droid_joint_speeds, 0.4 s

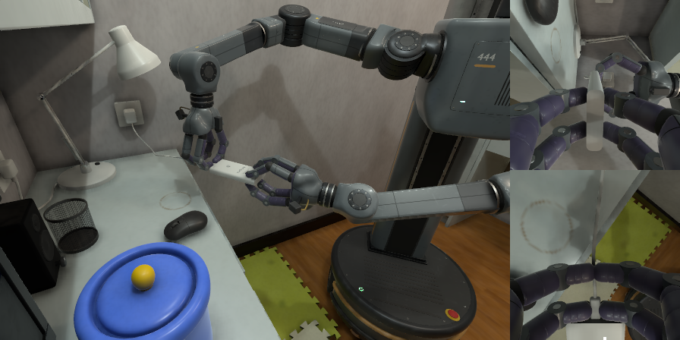R joints 45 109 -63 83 -74 75 -16, 408 -720 856, 0 -1 -100, -99 15 0, 0, tips 22 -7 157, 22 7 156, -22 13 156, -22 -13 156. L joints 53 -17 -98 56 8 23 -133, 433 -562 866, -13 -99 0, 0 0 100, 10, tips 22 14 175, 22 -15 175, -22 -15 175, -22 14 175. Torso joints 538. Camera 1003 -376 1218, -83 -27 -49, -32 95 2

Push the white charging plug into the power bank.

[0.00, 0.00, 0.00, 0.01, 0.00, 0.00, 0.01, 1.00, 0.000, 0.000, 0.000, 0.000, 0.000, 0.000, 0.000, 0.000, 0.000, 0.000, 0.000, 0.000, 0.00, 0.00, 0.00, 0.00, 0.00, 0.00, 0.00, 1.00, 0.000, 0.000, 0.000, 0.000, 0.000, 0.000, 0.000, 0.000, 0.000, 0.000, 0.000, 0.000, 0.000]
